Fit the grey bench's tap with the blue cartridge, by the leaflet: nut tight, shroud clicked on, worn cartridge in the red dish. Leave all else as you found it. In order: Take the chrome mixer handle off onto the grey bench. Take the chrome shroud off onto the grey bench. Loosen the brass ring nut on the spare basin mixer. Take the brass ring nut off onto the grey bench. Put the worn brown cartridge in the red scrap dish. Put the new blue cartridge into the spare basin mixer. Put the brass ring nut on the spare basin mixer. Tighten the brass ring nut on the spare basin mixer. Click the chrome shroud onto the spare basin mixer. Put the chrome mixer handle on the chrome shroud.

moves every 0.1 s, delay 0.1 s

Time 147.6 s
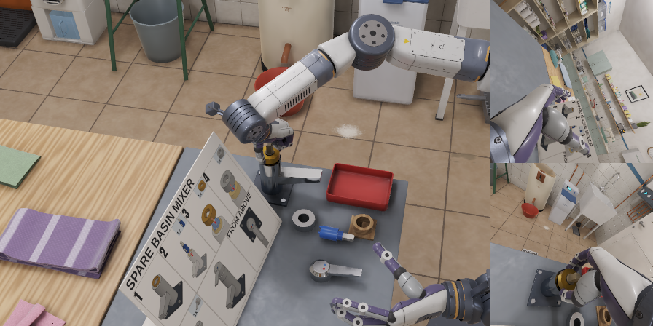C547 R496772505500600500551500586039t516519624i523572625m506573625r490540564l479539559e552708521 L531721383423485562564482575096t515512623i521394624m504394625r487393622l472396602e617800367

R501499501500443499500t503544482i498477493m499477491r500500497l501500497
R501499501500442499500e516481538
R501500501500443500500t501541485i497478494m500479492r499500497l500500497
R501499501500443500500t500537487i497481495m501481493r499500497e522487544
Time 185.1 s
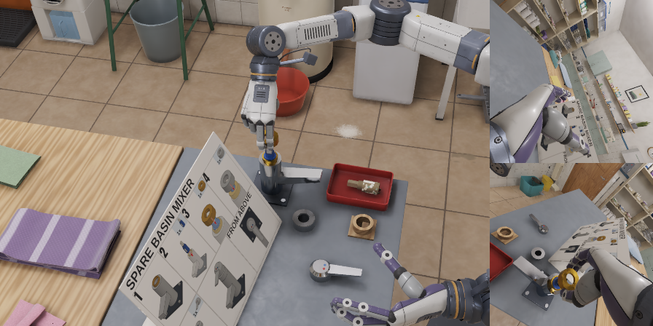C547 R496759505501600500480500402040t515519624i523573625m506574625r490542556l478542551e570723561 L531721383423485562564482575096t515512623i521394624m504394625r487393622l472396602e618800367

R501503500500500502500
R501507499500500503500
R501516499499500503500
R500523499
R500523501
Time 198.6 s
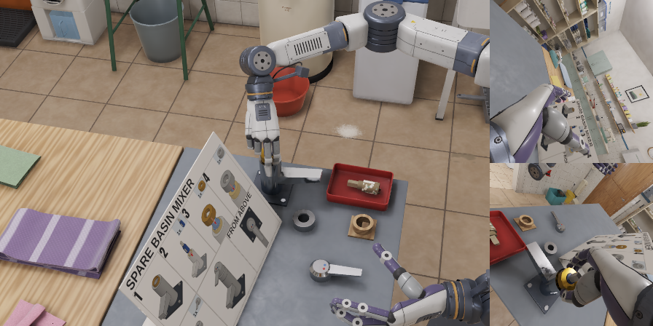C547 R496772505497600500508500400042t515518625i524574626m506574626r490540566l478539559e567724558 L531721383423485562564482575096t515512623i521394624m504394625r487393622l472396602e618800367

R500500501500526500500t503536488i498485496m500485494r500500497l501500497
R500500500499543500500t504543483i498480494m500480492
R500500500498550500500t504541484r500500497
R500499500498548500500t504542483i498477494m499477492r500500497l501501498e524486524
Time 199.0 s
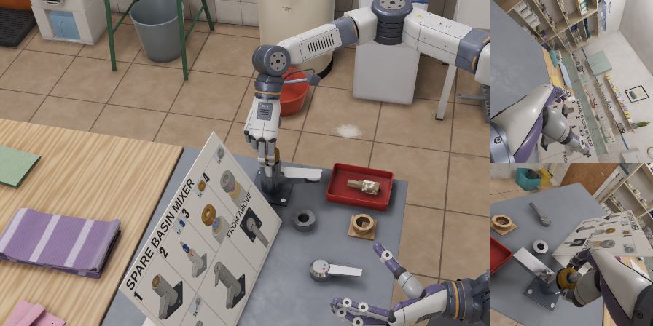C547 R496772505497600501469500405039t515521624i524574625m506575625r490540563l479539556e573724564 L531721383423485562564482575096t515512623i521394624m504394625r487393622l472396602e618800367

R500499500498546500500i497477494l501501498
R500499500498544500500t505542483r500500497l500501498
R500500500498543500500t505540484i497479494m500478492l500500498
R499500500498543500500t504537486i497480495m500479493r500501497l500500498
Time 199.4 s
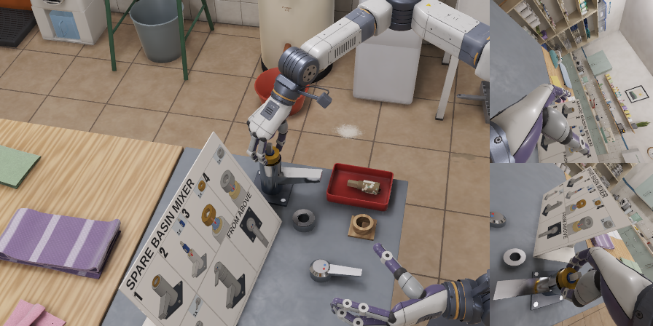C547 R496772505498600500419498441039t515521624i524574625m505575625r490540560l479540554e580719571 L531721383423485562564482575096t515512623i521394624m504394625r487393622l472396602e617800367

R499500500499545500500t504535487i498481495m500480493l500500498
R499500500499547500500t504534489i497482496m499481494r500501498l500501498
R499500501499551501500t504533489
R499500501498556501500t503532489m499482494r499501499
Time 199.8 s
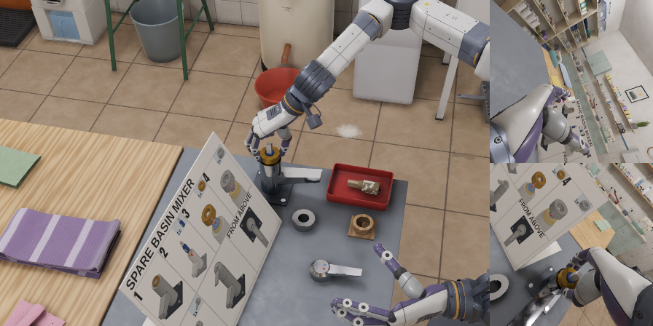C547 R496772505498600500400498508039t516521624i524574625m506575625r490541557l479541551e576716567 L531721383423485562564482575096t515512623i521394624m504394625r487393622l472396602e617800367

R499500501498557501500l500501499
R499500501499557500500t501532490i498482496e470498460
R499500501499557500500t502534489r500501499
R500500501499558500500e473500454
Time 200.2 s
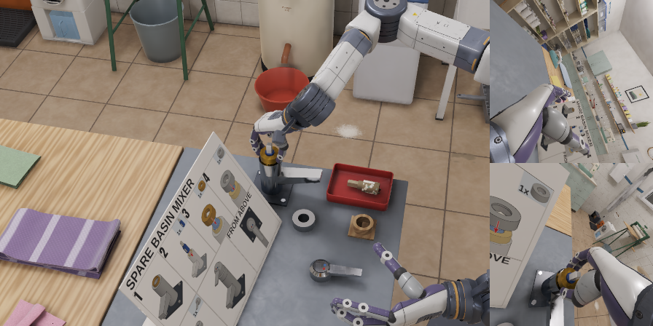C547 R496772505497600499427498568039t516520624i524574626m505574625r490542557l478542551e567716557 L531721383423485562564482575096t515512623i521394624m504394625r487393622l472396602e617800367

R501501501499558499500e477493453
R501501501499557499500e481482452
R501501502499557499500t502534489i498484496m500484495r500501500e485475451
R501501502499557499500e489478452
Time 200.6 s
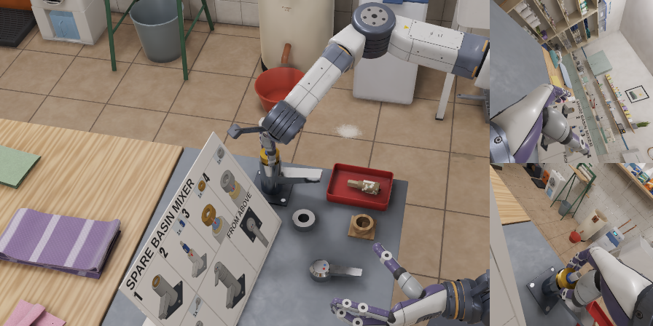C547 R496772505497600500497500600039t516520624i524573626m505574625r490542556l478542551e557713539 L531721383423485562564482575096t515512623i521394624m504394625r487393622l472396602e617800367

R501500502499557500500e491489456
R501500501499550500500t500521495i499491498m500491497
R501500501499530500500t500504500i500499500m500498500
R501500501499512500500t501498500i500502500m500502500
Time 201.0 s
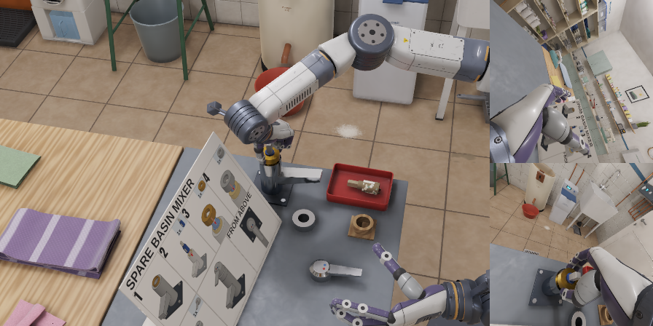C547 R496772505498600501563501577040t515519624i524573625m506574625r490543556l478542551e552709522 L530721383423485562564482575096t515512623i521394624m504394625r487393622l472396602e617800367

Rt501497500i500504500m500504500
Rt501493499i500509500m500508500r500499501l500499501
Rt500492499i500509500m500509500r500498503
Ri500506500m500505500r500498507l500499504
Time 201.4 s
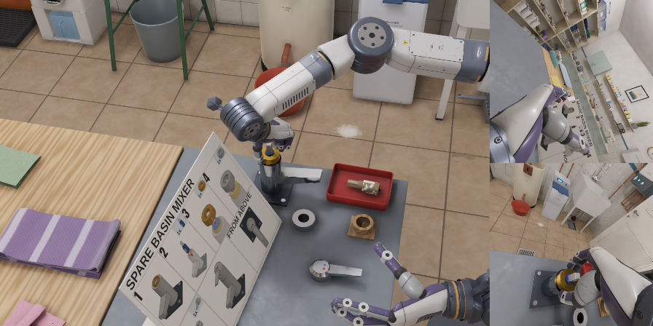C547 R496772505497600500567502574051t516513624i524579626m506579625r490543557l478541551e552710521 L531721383423485562564482575096t515512623i521394624m504394625r487393622l472396602e617800367

R500500500500499500500t499498500m501502500r500500505l501497505
R500500500500483500500t499501500r500499503l501498506e503491508
R500500500501462500500r500500502l501499504
R500500500501447500500t500502500r500500502l500501503e510477527
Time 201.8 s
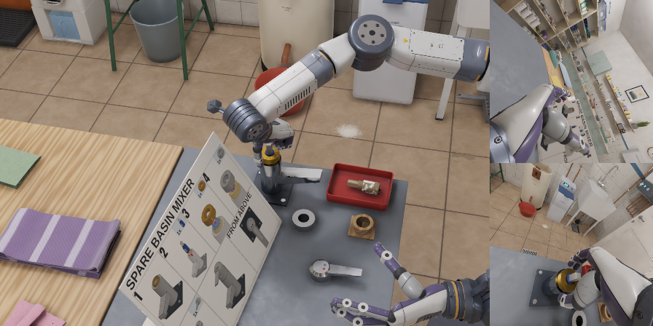C547 R496772505497600500556502583059t515509624i524583625m506583625r490541562l479538557e552709522 L531721383423485562564482575096t515512623i521394624m504394625r487393622l472396602e618800367

R500499500502443500500r500500502l500500502
R500499500502443500500r500500502e516479535
R501500500501443500500
R501500500501443500500e521487542
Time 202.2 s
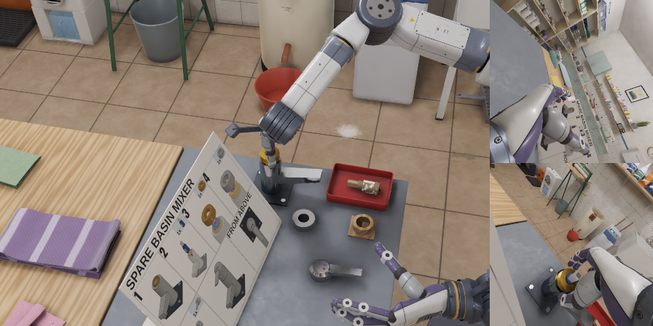C547 R496772505497600500482499598058t515511624i524583625m507583625r490541565l478539559e557701533 L531721383423485562564482575096t515512623i521394624m504394625r487393622l472396602e618800367

R501500500501443500500r500499501
R500500500501443500500e525497545
R500500500501444500500
R500500500501443501500e528516547
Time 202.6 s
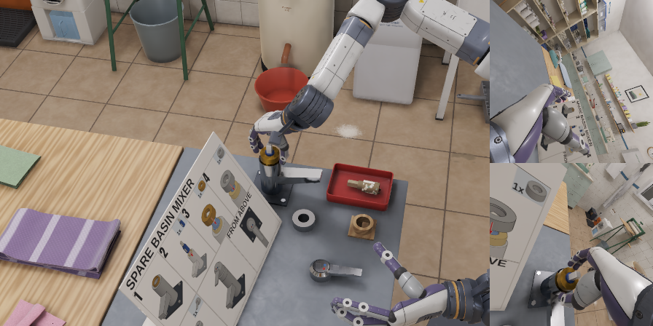C547 R496772505498600500418498557058t515511624i524583625m507583625r490540566l479539559e567697550 L531721383423485562564482575096t515512623i521394624m504394625r487393622l472396602e618800367

R500500501501443501500
R500500502501449501500
R499500501500456500500
R499500500500460500500
